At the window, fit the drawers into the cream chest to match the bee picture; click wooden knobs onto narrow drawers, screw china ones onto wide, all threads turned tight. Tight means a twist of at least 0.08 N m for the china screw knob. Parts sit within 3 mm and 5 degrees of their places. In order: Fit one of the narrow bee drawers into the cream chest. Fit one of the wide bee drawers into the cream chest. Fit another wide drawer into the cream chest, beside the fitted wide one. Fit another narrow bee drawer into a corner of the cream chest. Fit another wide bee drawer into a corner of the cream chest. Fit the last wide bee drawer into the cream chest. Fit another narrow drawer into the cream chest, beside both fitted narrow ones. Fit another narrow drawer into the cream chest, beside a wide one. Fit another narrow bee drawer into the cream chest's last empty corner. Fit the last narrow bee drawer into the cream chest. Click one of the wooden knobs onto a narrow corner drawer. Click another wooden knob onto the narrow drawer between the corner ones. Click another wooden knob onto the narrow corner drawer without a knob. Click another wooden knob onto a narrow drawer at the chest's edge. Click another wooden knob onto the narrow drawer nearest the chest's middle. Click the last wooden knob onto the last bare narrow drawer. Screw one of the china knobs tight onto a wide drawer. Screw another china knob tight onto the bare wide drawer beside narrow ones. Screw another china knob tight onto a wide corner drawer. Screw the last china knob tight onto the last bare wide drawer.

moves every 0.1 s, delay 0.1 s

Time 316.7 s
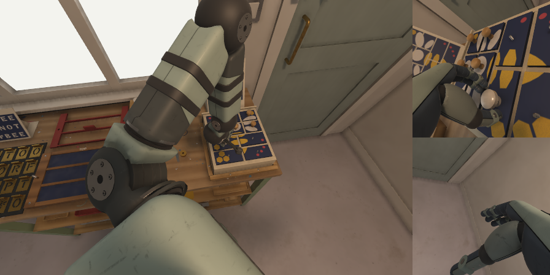C558 R625588234500600500573500569081t513490603i518589604m503590605r489590602e555507230 L516652342501600499461499408040t513487604i520435605m506435605r492466555e504536326 E547558

L500499500500456500500
L499499500500451500500
L499499500500448500500
L499500500500446500500
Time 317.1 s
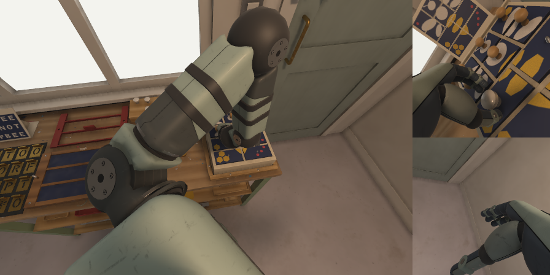C558 R625588234500600500573500569081t513490603i518589604m503590605r489590602e555507230 L516651342501600499528499404040t513487604i520435605m506435605r492466555e516538316 E547558

L499500500500446501500
L498500499500461501500
L499499499500482500500
hold
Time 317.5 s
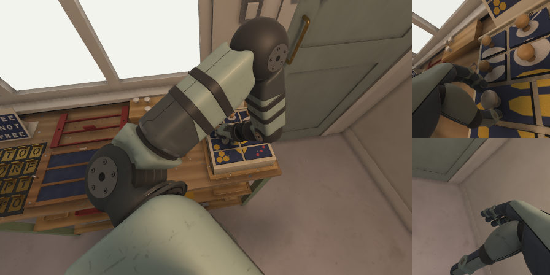C558 R625588234500600500573500569081t513490603i518589604m503590605r489590602e555507230 L516651342501600500578499437040t513487604i520435605m506435605r492466555e516541317 E547558

hold
hold
hold
L499501500t500497500i500502500m500502500
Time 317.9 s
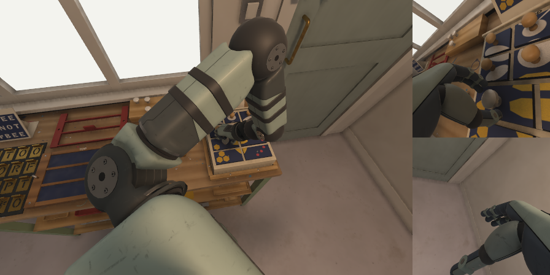C558 R625588234500600500573500569081t513490603i518589604m503590605r489590602e555507230 L516651342501600500580499440040t513487604i520435605m506435605r492466555e516541318 E547558

L498502500t500494500i500506500m500506500
Lt500491500i500509500m500506500
Lt500496500i500504500m500505500
L499500499t500496500i500504500m500505500
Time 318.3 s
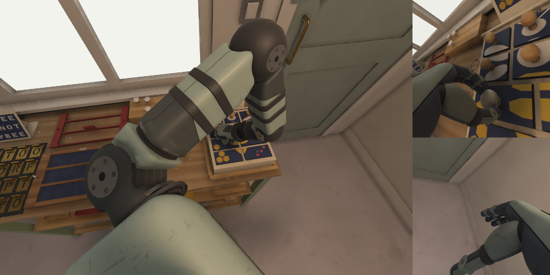C558 R625588234500600500573500569081t513490603i518589604m503590605r489590602e555507230 L516652342501600500580499440027t513481604i520441605m506440605r492466555e516542318 E547558

Lt500498500i500501500m500501500
L499500500500507500500t501483495i499508498m499507497r500500499
L499500500500525500500t503470488i498514495m499513494r500500497
L499500500500543500500t503468486i498516495m499515494
